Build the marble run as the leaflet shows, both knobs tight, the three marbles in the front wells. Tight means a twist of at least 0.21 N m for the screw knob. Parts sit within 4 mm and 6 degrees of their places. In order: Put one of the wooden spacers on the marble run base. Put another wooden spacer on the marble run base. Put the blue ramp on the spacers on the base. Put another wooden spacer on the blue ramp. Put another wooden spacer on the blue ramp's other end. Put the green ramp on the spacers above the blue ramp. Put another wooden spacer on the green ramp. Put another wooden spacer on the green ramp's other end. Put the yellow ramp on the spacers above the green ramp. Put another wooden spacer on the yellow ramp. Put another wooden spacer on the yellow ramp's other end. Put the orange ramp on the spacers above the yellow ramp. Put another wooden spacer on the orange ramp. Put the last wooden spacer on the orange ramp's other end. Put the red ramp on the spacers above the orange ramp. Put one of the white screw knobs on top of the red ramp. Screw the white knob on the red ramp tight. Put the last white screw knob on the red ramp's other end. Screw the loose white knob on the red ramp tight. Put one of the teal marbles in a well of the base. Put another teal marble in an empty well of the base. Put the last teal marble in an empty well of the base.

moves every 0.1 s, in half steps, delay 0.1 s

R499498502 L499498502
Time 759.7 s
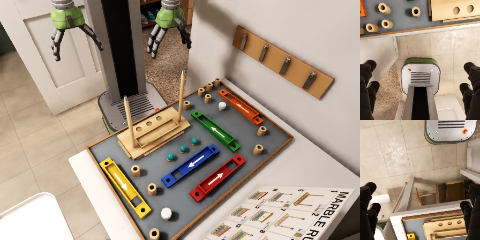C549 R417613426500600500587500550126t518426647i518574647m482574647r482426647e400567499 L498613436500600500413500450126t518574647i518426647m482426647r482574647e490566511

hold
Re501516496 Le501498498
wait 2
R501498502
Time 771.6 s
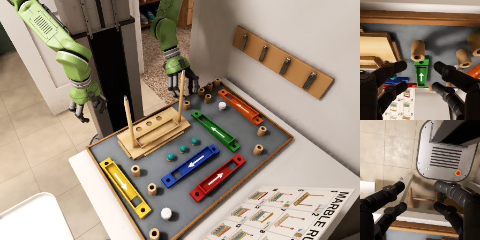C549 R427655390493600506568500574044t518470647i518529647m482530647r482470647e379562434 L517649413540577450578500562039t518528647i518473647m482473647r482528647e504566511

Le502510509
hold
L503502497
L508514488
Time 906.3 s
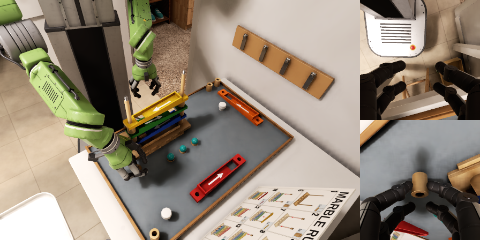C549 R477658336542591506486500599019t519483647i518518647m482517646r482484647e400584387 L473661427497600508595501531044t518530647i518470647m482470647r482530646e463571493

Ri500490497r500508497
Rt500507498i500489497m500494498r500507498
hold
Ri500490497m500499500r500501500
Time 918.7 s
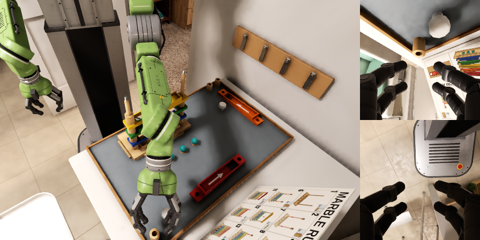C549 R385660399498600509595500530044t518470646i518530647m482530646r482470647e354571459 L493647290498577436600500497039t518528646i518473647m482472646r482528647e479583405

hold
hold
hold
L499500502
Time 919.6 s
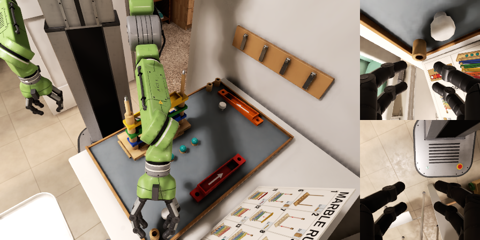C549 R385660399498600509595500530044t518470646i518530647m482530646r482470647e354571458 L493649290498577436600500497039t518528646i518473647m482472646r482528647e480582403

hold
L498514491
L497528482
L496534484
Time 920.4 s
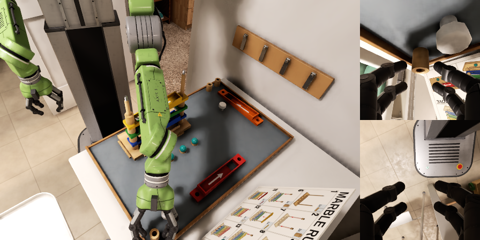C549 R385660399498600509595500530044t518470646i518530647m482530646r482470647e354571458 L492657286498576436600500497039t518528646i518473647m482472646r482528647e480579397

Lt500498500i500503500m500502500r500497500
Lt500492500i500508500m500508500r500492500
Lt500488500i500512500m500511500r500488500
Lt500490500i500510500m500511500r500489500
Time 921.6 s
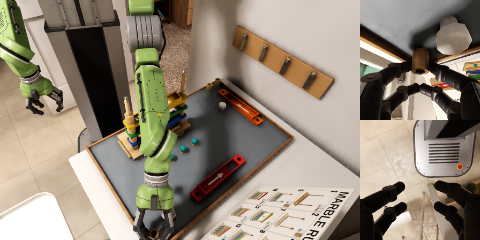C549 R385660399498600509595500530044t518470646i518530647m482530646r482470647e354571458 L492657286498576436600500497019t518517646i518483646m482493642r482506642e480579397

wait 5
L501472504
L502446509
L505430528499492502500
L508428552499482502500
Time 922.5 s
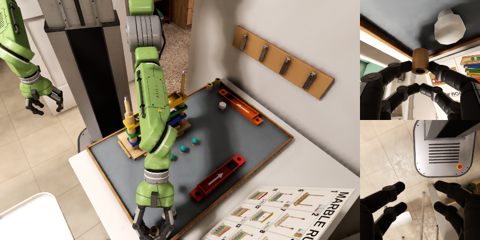C549 R385660399498600509595500530044t518470646i518530647m482530646r482470647e354571458 L493652287498576436600500497019t518517646i518483646m482493642r482506642e480581400

L512432576500472500500
L514438589500468500500
L515444594500466500500
L516444592500466500500
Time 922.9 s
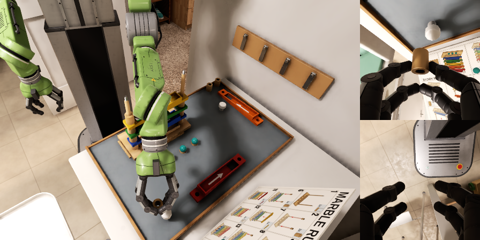C549 R385660399498600509595500530044t518470646i518530647m482530646r482470647e354571458 L495637302509577436599501515019t518517646i518483646m482493642r482506642e476586418

L516444592500466500500
L518444592500466500500
L518444592500466500500
L517444594500466500500
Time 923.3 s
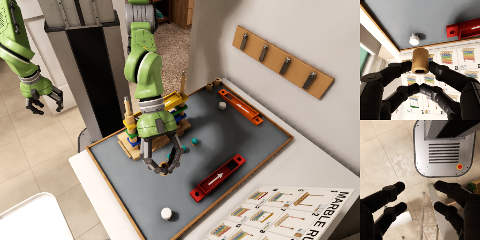C549 R385660399498600509595500530044t518470646i518530647m482530646r482470647e354571458 L499625322524576440592501539019t518517646i518483646m482493642r482506642e473587435

L515446594502466501500
L516446592502466499500
L518446590501464498500
L518446590500464500500
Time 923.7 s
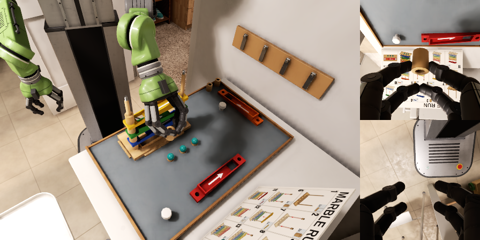C549 R385660399498600508595500530044t518470646i518530647m482530646r482470647e354571458 L503613343538577448580501560019t518517646i518483646m482493642r482506642e471585449

L518444590502466501500
L518444590502466501500e499486539
L518446592502466501500e500486537
L518448592502466499500
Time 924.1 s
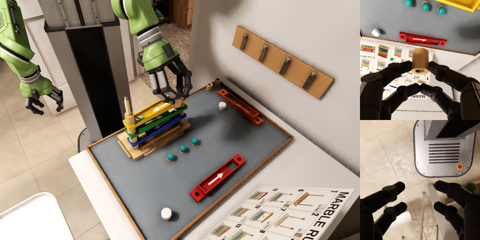C549 R385660399498600508595500530044t518470646i518530647m482530646r482470647e354571458 L507600363550577459562501578019t518517646i518483646m482493642r482506642e470581459

L517450588502466499500
L517458582502470501500
L513482566500480500500e496488536
L509504548501488498500
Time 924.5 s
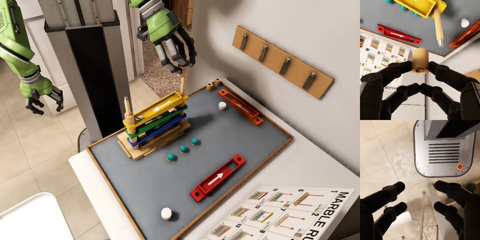C549 R385660399498600508595500530044t518470646i518530647m482530646r482470647e354571458 L511590382558577472542501591019t518517646i518483646m482493642r482506642e470576468

L507508527
R501498498
hold
Re500498500 Le500508494
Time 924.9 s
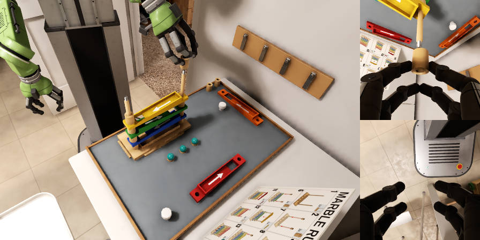C549 R385660399498600508595500530044t518470646i518530647m482530646r482470647e354571458 L512590389560576475537501593019t518517646i518483646m482493642r482506642e469575474

hold
hold
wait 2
L500502500
L501504498
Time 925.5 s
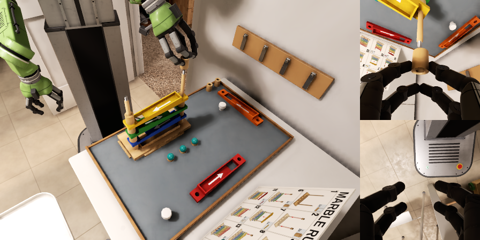C549 R385660399498600508595500530044t518470646i518530647m482530646r482470647e354571458 L512590389560576476537501593019t518517646i518483646m482493642r482506642e469577473

hold
hold
hold
L501500498499500502500
L499502496
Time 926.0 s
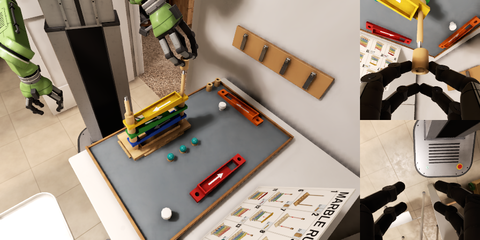C549 R385660399498600508595500530044t518470646i518530647m482530646r482470647e354571458 L512591389560576476537500593019t518517646i518483646m482493642r482506642e469577473

L499504496499500502500
L499508498
L500512500
L500512500
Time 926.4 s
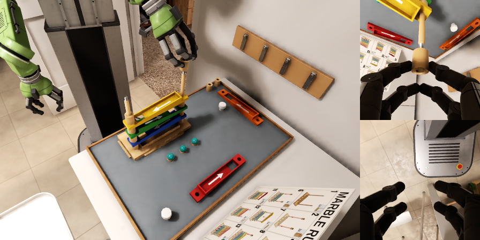C549 R385660399498600508595500530044t518470646i518530647m482530646r482470647e354571458 L512592388559577475537501593019t518517646i518483646m482493642r482506642e469577473

L500510500
L500508500
hold
L501502498
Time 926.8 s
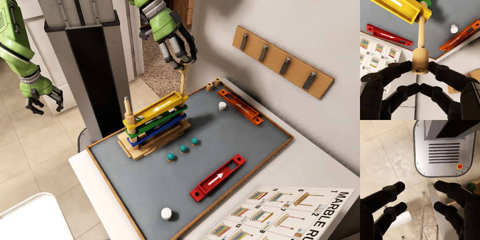C549 R385660399498600508595500530044t518470646i518530647m482530646r482470647e354571458 L512594389559577475537501593019t518517646i518483646m482493642r482506642e469577474

hold
hold
hold
L500516500
L500536500
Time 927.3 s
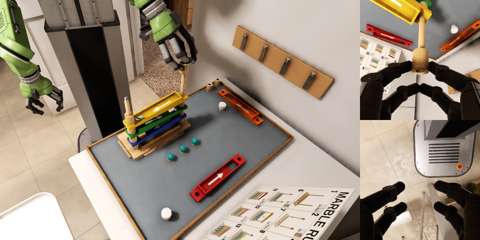C549 R385660399498600508595500530044t518470646i518530647m482530646r482470647e354571458 L512594388559577475537501593019t518517646i518483646m482493642r482506642e469577474

L500554500
L500566500
L498574499
L498572499
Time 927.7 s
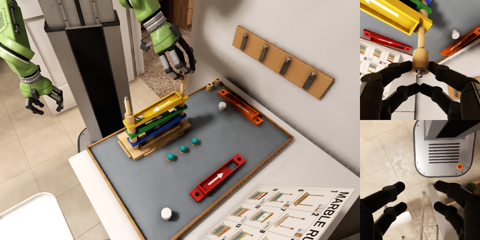C549 R385660399498600508595500530044t518470646i518530647m482530646r482470647e354571458 L512605389559577476537501593019t518517646i518483646m482493642r482506642e468577477

L498560499
L498544499t500491497i500512496m500503499r500497499
L498524499t500497499i500504499m500501500r500499500
Lt500501500i500499500m500499500r500501500
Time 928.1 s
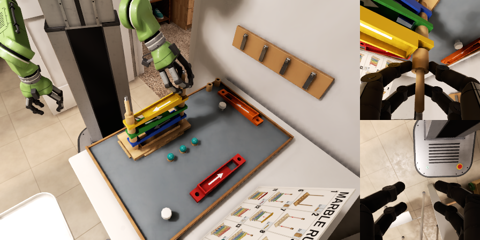C549 R385660399498600508595500530044t518470646i518530647m482530646r482470647e354571458 L512618389559577475537501593019t518518646i518483646m482493642r482506642e468578480

Lt500501500i500499500m500499500r500501500
Lt500502500i500498500m500498500r500502500
Lt500502500i500497500m500497500r500503500
Lt500505500i500493500m500491501r500509501
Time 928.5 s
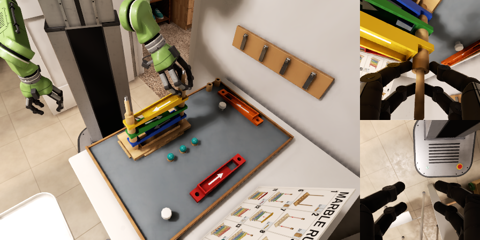C549 R385660399498600508595500530044t518470646i518530647m482530646r482470647e354571458 L512619389559577475537501593023t518520647i518481646m482492643r482508643e468578480

Lt500507500i500489500m500486503r500514503
Lt500505500i500489500m500486503r500514503
Li500495501m500489503r500511503
Li500501500
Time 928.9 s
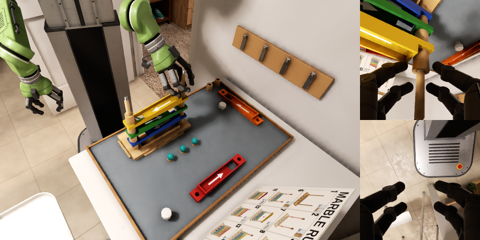C549 R385660399498600508595500530044t518470646i518530647m482530646r482470647e354571458 L512619389559577475537501593038t518527647i518472646m482480645r482520645e468578480

hold
Lm500498500r500502500
Li500501500
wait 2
L481488507
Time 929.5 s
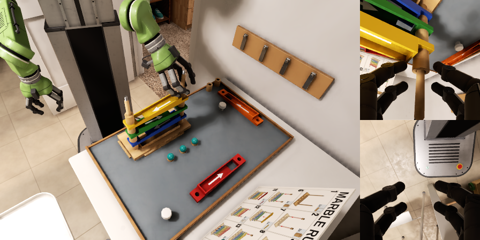C549 R385660399498600508595500530044t518470646i518530647m482530646r482470647e354571458 L512619389559577475537501593038t518527647i518473646m482473647r482527646e468578480

L461476514
Re500498500 L451456518e556492507
L453438518e555496495
L471420508e532498482
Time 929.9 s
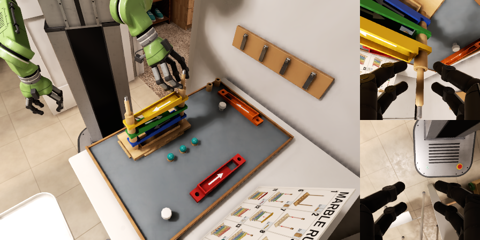C549 R385660399498600508595500530044t518470646i518530647m482530646r482470647e354571458 L505613391559577475537501593038t518527647i518473646m482473646r482527646e476576482

L489412501e504502472
L499424498
L501444496
L502470499
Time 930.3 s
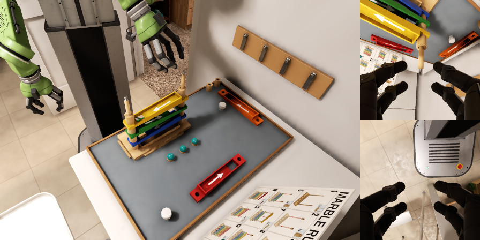C549 R385660399498600508595500530044t518470646i518530647m482530646r482470647e354570458 L501597393558577475538502593038t518527647i518473646m482473646r482527646e480576478

hold
hold
hold
B500500501
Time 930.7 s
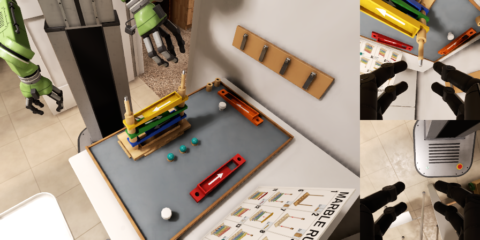C549 R385660399498600508595500530044t518470646i518530647m482530646r482470647e354570458 L501593393559577475537501593038t518527647i518473646m482473646r482527646e480576477

B502504509
B505511524
L502500499 B509519541
B511525555
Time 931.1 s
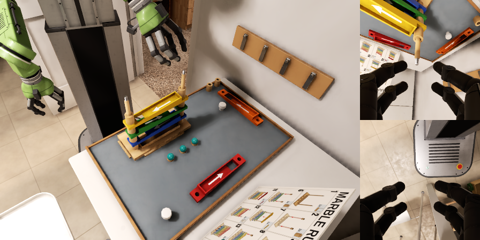C549 R388660398498600508594499533044t518470646i518530647m482530646r482470647e356570456 L504592395560577477534501594038t518527647i518473646m482473646r482527646e481576478

B513529563
B514530566
B513529564
B511525557
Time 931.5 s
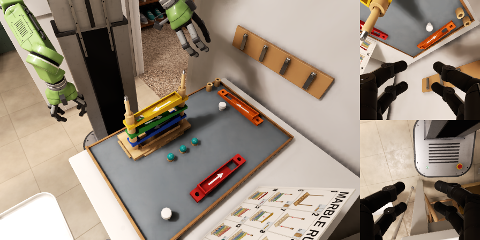C549 R411660392496600508587500550044t518470646i518530647m482530646r482470647e368570443 L526593410562577488517501599038t518527647i518473646m482473646r482527646e487576488

B509520545
B506513529
B502505512
hold
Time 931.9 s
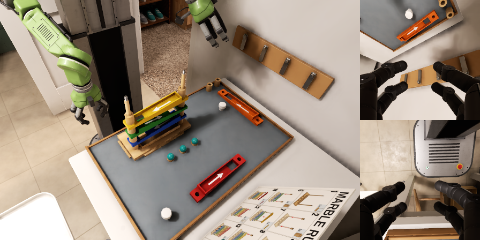C549 R428660391494600507579500561044t518470646i518530647m482530646r482470647e379570435 L540593425563577497503502600038t518527647i518473646m482473646r482527646e490576496

hold
hold
hold
hold
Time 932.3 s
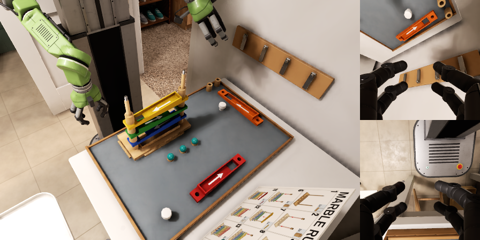C549 R427660391495600507579500561044t518470646i518530647m482530646r482470647e378570435 L538592425564577497503501600038t518527647i518473646m482473646r482527646e490576496

hold
hold
hold
hold
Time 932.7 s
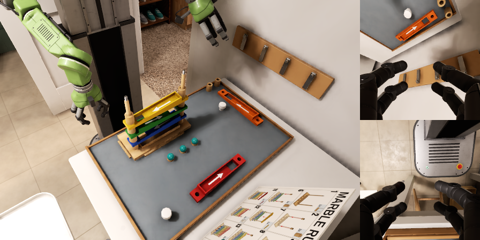C549 R428660391495600507579500561044t518470646i518530647m482530646r482470647e378570435 L539593425564577497503501600038t518527647i518473646m482473646r482527646e490576496

L512516487501506504500t500502500i500499500m500498500r500502500
L528534475501512511500
L543550464502518515500m500499500
L554562457501524517500i500499500
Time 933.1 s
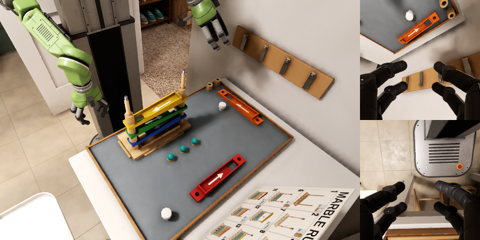C549 R428660391495600507579500561044t518470646i518530647m482530646r482470647e378570435 L542596422560580495507501600040t518528647i518472646m482472647r482528646e486578493

L561568453503526518500
L563570451503528518500
L562570449505528520500
L562570451505528520500
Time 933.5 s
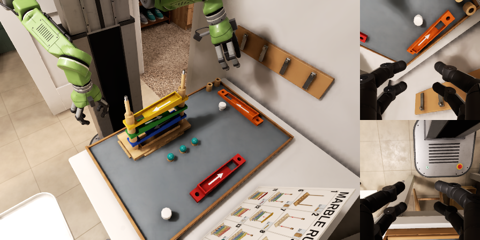C549 R428660391495600507579500561044t518470646i518530647m482530646r482470647e378570435 L554611412548587487525500597041t518529647i518472647m482472647r482529646e482584478

L558568456507528519500
L551564466509528519500
L539556486509528519500
L528546504511528520500
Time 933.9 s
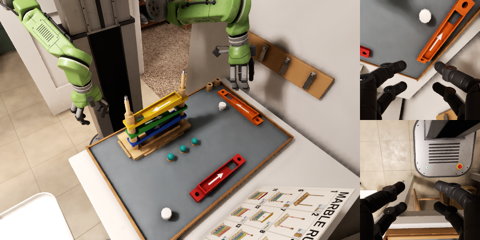C549 R428660391495600507579500561044t518470646i518530647m482530646r482470647e378570435 L566626403531594484544500590041t518529647i518472647m482472647r482529646e492588463

L518540516512530518500
L517536521512530518500
L516536525514528516500
L517536528517528515500
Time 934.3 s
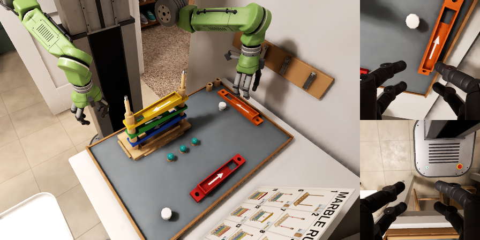C549 R428660391495600507579500561044t518470646i518530647m482530646r482470647e378570435 L571635406514598487563501578041t518529647i518472647m482472647r482529646e500588457

L515540527517528513500
L513544527515524513500
L509544519510516507500
L505540512505510504500
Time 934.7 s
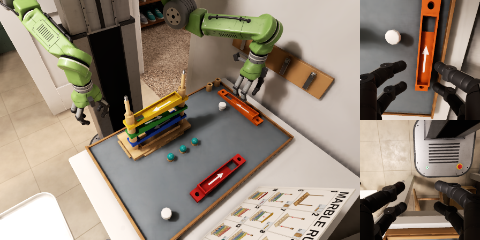C549 R428660391495600507579500561044t518470646i518530647m482530646r482470647e378570435 L574644412502600497577500564041t518529647i518472647m482472647r482529646e507588453

L501526504
L499508502
hold
hold
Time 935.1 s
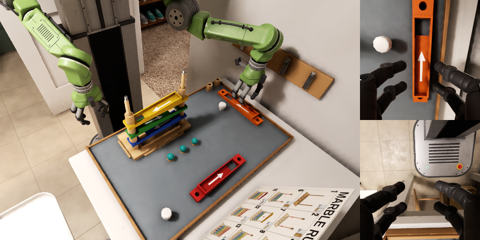C549 R428660391495600507579500561044t518470646i518530647m482530646r482470647e378570435 L575650413500600500580500560041t518529647i518472647m482472647r482529646e508588452

hold
hold
L498498499
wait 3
L501516502
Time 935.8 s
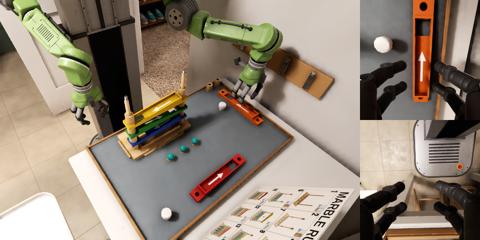C549 R428660391495600507579500561044t518470646i518530647m482530646r482470647e378570435 L574650413500600500580500560041t518529647i518472647m482472647r482529646e508588452

L503534505
L501542504
L501540502
L501538502
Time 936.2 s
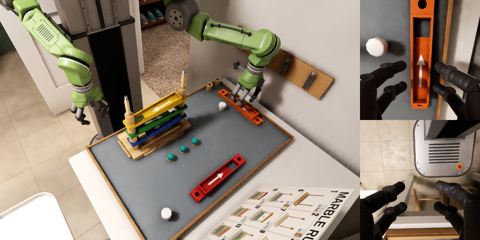C549 R428660391495600507579500561044t518470646i518530647m482530646r482470647e378570435 L575656414500600500580500560041t518529647i518472647m482472647r482529646e508589452

L500530500
L500516500
hold
hold
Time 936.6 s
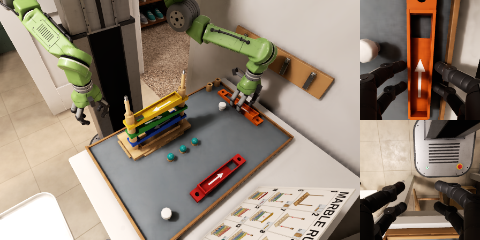C549 R428660391495600507579500561044t518470646i518530647m482530646r482470647e378570435 L575662414500600500580500560041t518529647i518472647m482472647r482529646e509589452

Lt500497500i500503500m500503500r500498500
L498500499t500495500i500505500m500505500r500495500
Lt500494500
Lt500495500i500505500m500505500r500495500
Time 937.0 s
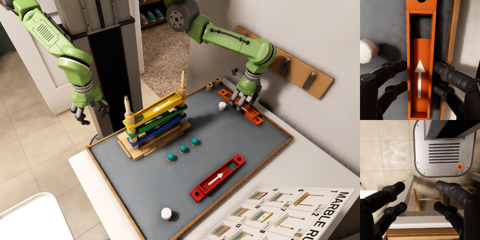C549 R428660391495600507579500561044t518470646i518530647m482530646r482470647e378570435 L575663414500600500580500560035t518526647i518474647m482474647r482526646e509589452

Lt500494498i500508498m500508498r500492498
Lt500482493i500525490m500525490r500476491
Lt500473487i500538481m500537481r500463482
Lt500476490i500535484m500534484r500467485
Lt500477490i500533485m500532485r500469486
Lt500478491i500532486m500531486r500470487
Li500531487m500531487
L500494500t500479492r500471488
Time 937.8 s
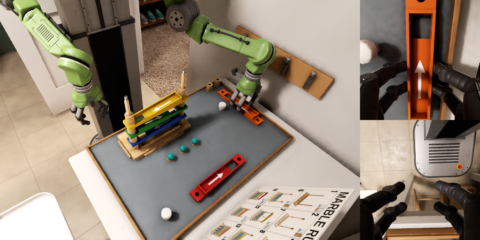C549 R428660391495600507579500561044t518470646i518530647m482530646r482470647e378570435 L575663414500600500580500560031t518523646i518476646m482477646r482523646e509589452

L500474500
L495450496500502500500
L481436486502512501500
L466434474502524501500i500530487m500530488
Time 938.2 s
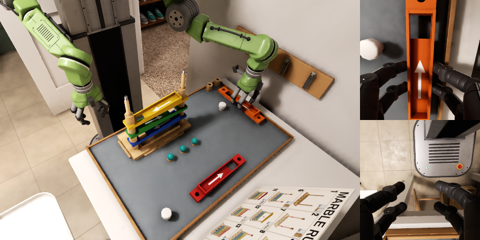C549 R428660391495600507579500561044t518470646i518530647m482530646r482470647e378570435 L575657414500600499580500560031t518523646i518476646m482477646r482523646e508589452

L454440464500532500500
L449452461500536500500r500472488
L447458458499538502500t500480492
L446458456499538502500e491500495
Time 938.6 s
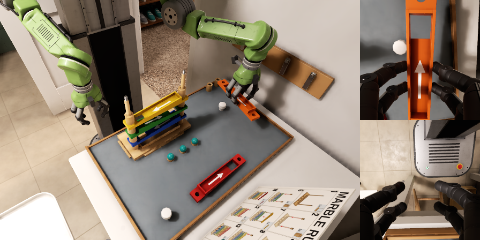C549 R428660391495600507579500561044t518470646i518530647m482530646r482470647e378570435 L566645407501600500591499541031t518523646i518476646m482476646r482523646e504588453

L446458456499538502500e493500494
L448458456499538502500
L447458458499538502500
L445460458499538502500
